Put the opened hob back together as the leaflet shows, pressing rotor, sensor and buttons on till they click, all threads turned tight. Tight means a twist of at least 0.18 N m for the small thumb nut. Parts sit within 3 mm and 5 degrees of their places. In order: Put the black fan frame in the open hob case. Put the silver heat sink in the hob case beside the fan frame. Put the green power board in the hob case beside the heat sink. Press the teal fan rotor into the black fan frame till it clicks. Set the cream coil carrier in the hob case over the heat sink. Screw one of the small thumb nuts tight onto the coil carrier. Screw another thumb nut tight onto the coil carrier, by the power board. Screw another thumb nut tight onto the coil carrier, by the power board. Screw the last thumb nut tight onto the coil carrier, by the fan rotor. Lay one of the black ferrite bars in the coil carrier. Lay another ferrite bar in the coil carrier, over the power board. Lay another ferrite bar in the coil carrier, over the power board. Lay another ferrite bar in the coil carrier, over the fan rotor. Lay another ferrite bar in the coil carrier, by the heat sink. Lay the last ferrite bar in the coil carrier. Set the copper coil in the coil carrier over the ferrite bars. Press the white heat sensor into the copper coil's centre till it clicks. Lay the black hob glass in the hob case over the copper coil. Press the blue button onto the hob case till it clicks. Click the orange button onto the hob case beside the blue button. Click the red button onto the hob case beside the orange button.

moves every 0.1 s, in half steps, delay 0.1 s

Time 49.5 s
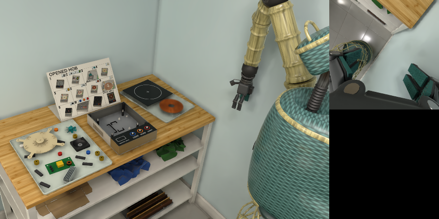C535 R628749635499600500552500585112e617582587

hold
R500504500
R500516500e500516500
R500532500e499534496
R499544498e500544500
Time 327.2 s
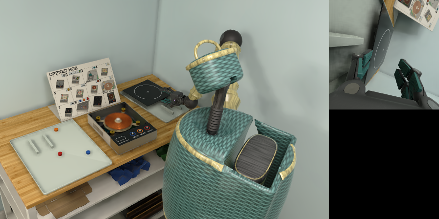C535 R524790709430526566481403518070e597660646

hold
hold
hold
hold
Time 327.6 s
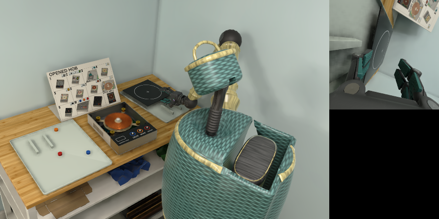C535 R523789708430526566481403518070e597661646

R505508507
R506510508
R503506505
hold
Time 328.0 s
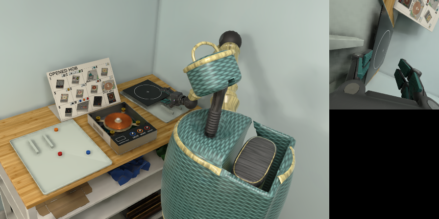C535 R524790709430526566481403518070e598663647

hold
hold
R490506494
R483518499501498498500
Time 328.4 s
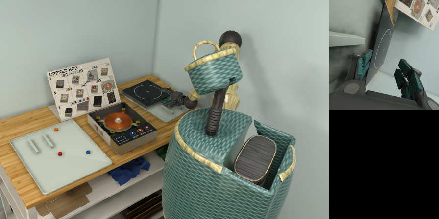C535 R524791709430526566481403518070e598662647

R479516509
R479508516
R482506519e504520508
R485506518
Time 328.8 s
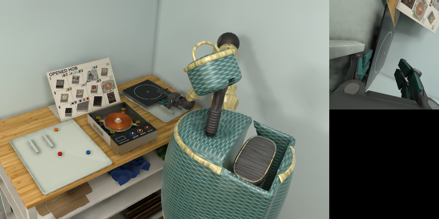C535 R519793711429526566480403517070e596666649

R485506521
R485504518499500502488
R491498508502500501500
R497496497502500501472
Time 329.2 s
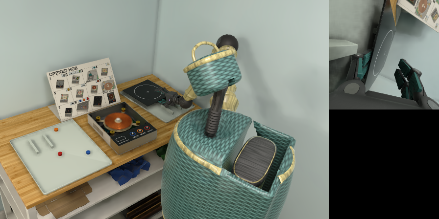C535 R516794715429526566481403518070e596669650

R498492493503500503500
R498492493505500504479
R501494493505500504500
R501494493505500504483
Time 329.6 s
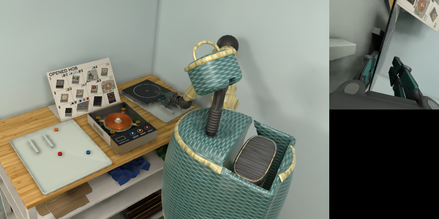C535 R516794715429523566483403516030e596670650

R502494494505500504500
R502496494505500504494
R502496494505500504500
R502496494505500504494
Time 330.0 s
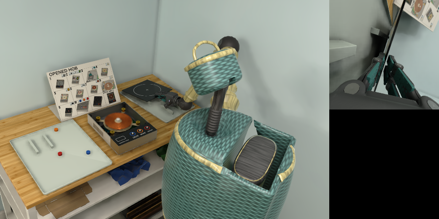C535 R516794715428519567486402513006e598672651

hold
R503496497503500503500e514512502
Re514510502
hold
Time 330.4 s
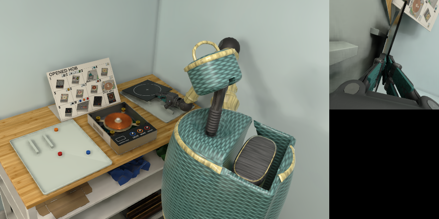C535 R516793714428517567488401512004e600673651

hold
hold
hold
hold
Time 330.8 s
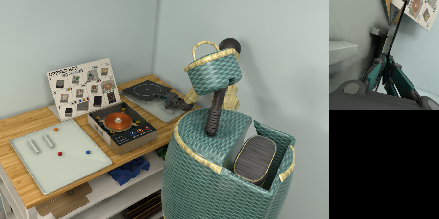C535 R516793714428516567489401511004e600674651

R500494494
R498492493
R498492493
R498494493
hold
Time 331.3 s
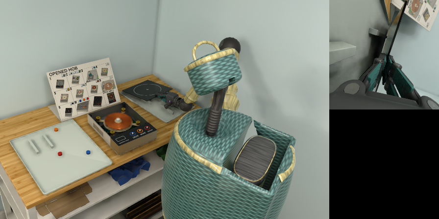C535 R516793714428516568488401511004e600673651

hold
hold
R500476497
R500452497e502464486
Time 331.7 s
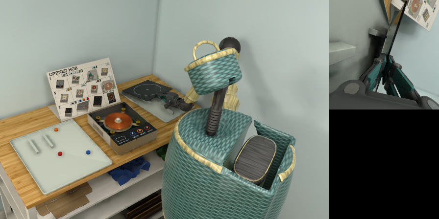C535 R516792713428516568488401511004e600672651

R495418496e499436473
R494390492e501426464
R489382483505500504500e501422459
R479390469504500501500e498430459
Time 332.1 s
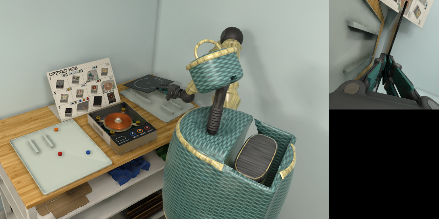C535 R517775714428519567487402513004e597656644

R461416438501500498500e486442464
R445442407498502496500e469452469
R435462390495504493500e459462474
R432468385492502494500e455466473
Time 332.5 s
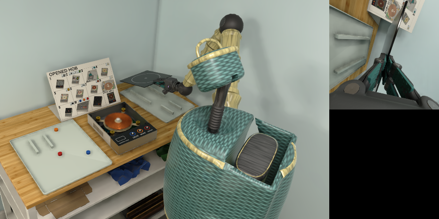C535 R510760700432525568482403517004e589635631

R434472386492500494500e454468471
R437474392494500495500e453470468
R440476394493502496500e450470463
R443480400491502495500e444468455
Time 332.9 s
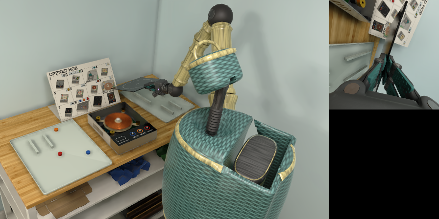C535 R495754674436536568474407526004e572622619

R448482406491502495500e437464444
R451484409491502495500e433462430
R449480399491502495500e431462415
R441472387492502494500e429460401
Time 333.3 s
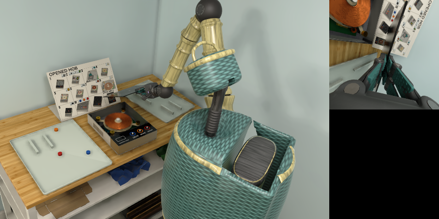C535 R484751652442548566469412536004e555611603

R436470383495502493500e433462394
R440472389494500495500e441468390
R453478410493500496500e455478399
R466486432494500498500e465488418
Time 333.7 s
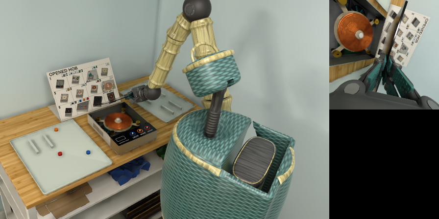C535 R470746627448557563463418544004e539601576

R477496457500500500500e472498453
R485502474502500501500
R495510490
R500512500
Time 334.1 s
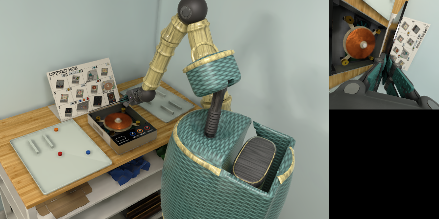C535 R466747619450561562462421547004e533599563

hold
R500498497505500504500
hold
R501496498506500502500
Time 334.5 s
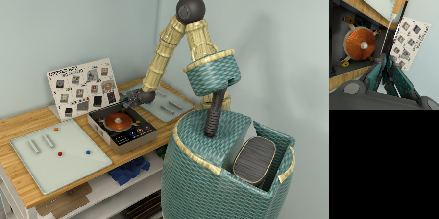C535 R466748619450560562462420547004e531601565

hold
R500496500505500504500
R500496497
hold
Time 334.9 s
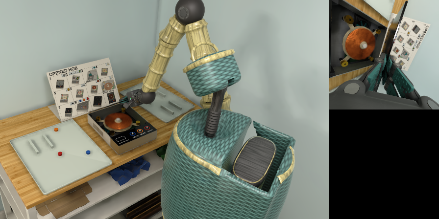C535 R466748619449559563463420546004e531601565

hold
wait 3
R500496500
hold
hold
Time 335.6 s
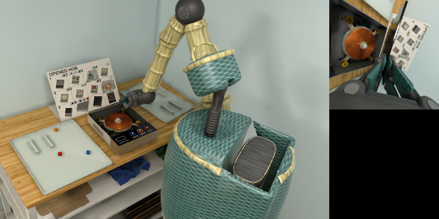C535 R466748619449559563463419546004e531601565

hold
R509490489502500504500
R517482483500502506500
R520480480500504506500
R510486488
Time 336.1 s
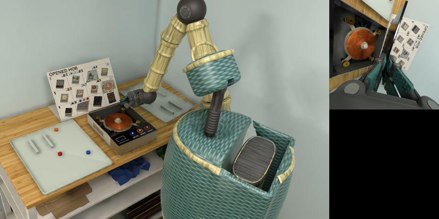C535 R467747618449560562464420547004e533600564

hold
hold
hold
R503494497
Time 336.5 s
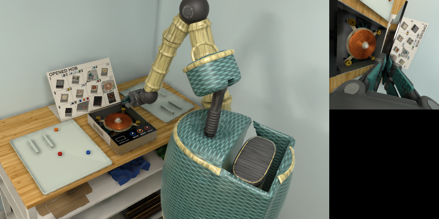C535 R468746616449560562465420548004e534599563

hold
R500496497
hold
R500496497
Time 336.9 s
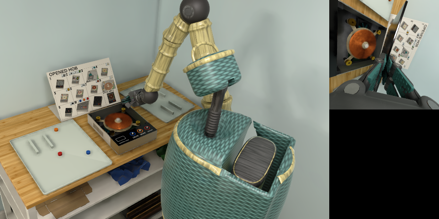C535 R469746616449560562465420548004e535599562

R500496497
hold
hold
R494508508502500501540
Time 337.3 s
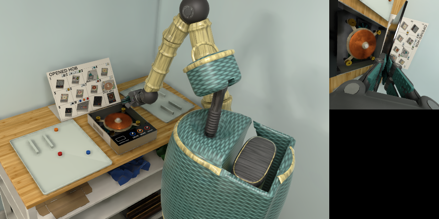C535 R469746616449560562465420548004e534599562

R487516515500500503540
R485520518500500503540e487520544
R487520515500500503540e488518539
R495516509500500503533
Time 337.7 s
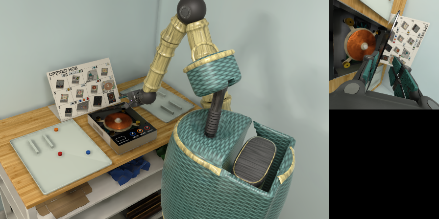C535 R466749619449560562465420549047e532601568

R497514503502500501500
R502510504
R508504506
R511500509
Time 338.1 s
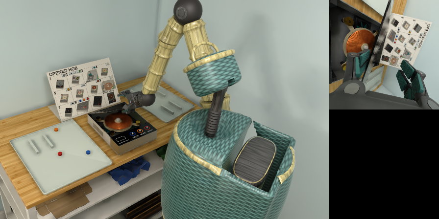C535 R466752620449559562466419549081e529604572

R510500506
R504502501501498498500
R501504498503496497500
R501502496503496497500
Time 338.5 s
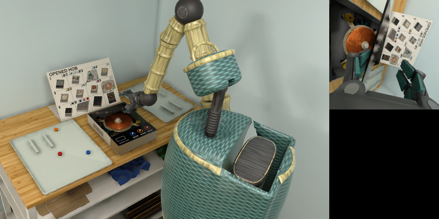C535 R467753622448559562466419548081e530604574

R503502497503498497500
hold
R498500499501500498460
R494494500498500496460
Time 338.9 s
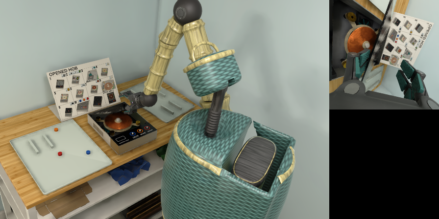C535 R468754621448559562464419547080e529604573

R492490501495500493500
R494496498495500493500
R498506493495500493500
R501514490492500494500
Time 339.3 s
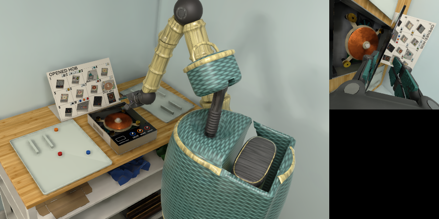C535 R467753621451563561461422549041e529603569

R502518488491500492500
R506522490488500490500e497502503
R505526491488500490508e496504507
R505530494486500491500
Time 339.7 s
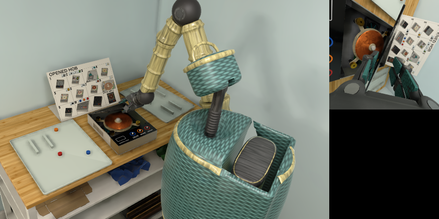C535 R467757619455570556456428554041e528603568

R505532494486500488516
R504534495485500487500
R503536497485500487508
R503538500486500488500
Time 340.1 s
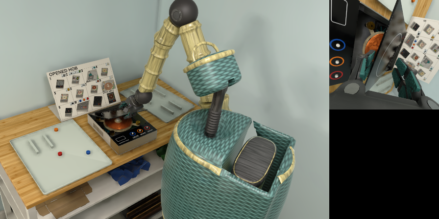C535 R468764617462579548451439562058e524605569

R502540501486500488506
R499540502486498488500
R497536503488498490505
R498534506489500491500
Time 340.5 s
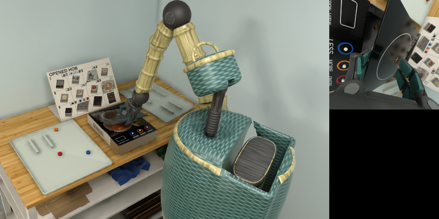C535 R469772617468586540446449567074e518609571

R498532506491500492500
R495526506492498494500
R495520506494498495500
R495514509497498497500
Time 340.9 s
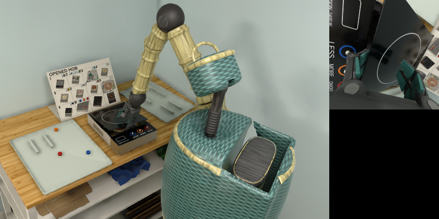C535 R469780617475592531443460572081e512614574

R495510509
hold
hold
hold
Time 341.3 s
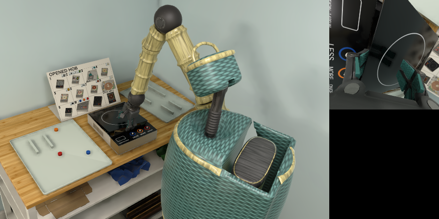C535 R468782616477593529443463573081e510615574

R499500507
R502500504
R502498501
R504498498
R504498495
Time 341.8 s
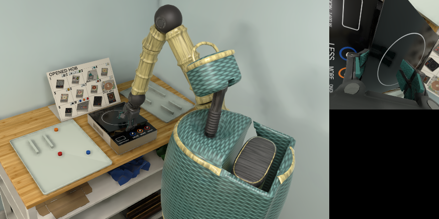C535 R469782616476593530443462573080e511615575

R505498494
R506496492
R505496491
R502498494
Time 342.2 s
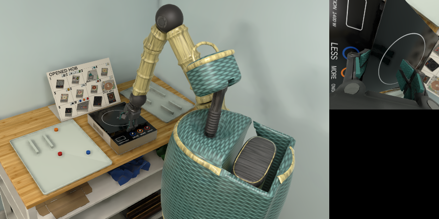C535 R470782616476592530443462572079e512615576

hold
hold
hold
R501498498500500497500
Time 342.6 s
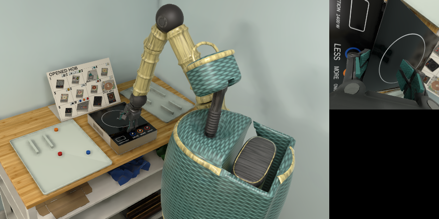C535 R471782614476592530442462572080e512615575

R503498497498500496500
R504498495
R505496494498498499497
R506496492497498497500
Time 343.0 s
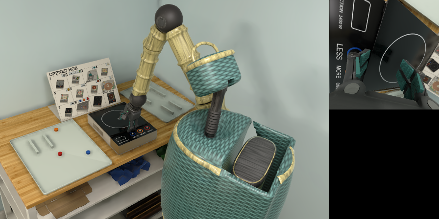C535 R471782614477593529442463573079e511614574

R506494492494500495484
R506492490489500491500
R508492488485500487482
R509496489482500485500
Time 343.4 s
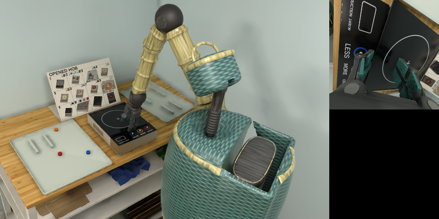C535 R473781612482596523440471574059e511613570

R508500491482500485487
R506502492483500486500e472510474
R504504493485500487500
R502502494491500492500
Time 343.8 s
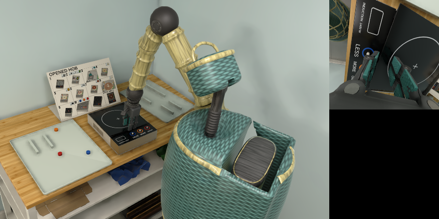C535 R474781610491599511438486577037e507614564

R503500497495500496500
hold
R500500500500500500497
hold
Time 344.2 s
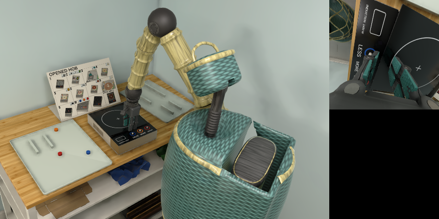C535 R475781610495600506437492577037e504615563

hold
hold
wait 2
R497506503
R496512507
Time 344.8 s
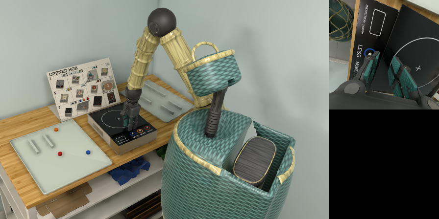C535 R475781610495600506437492577034e504615563

R498512506
R497510503
R498510499
R498510499
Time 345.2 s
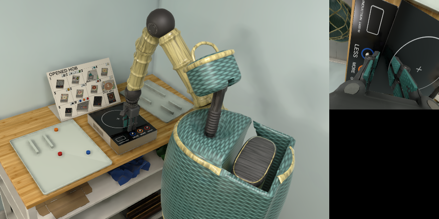C535 R474784611495600506437492577034e503617565

R500508500
R500506500
hold
R500504500
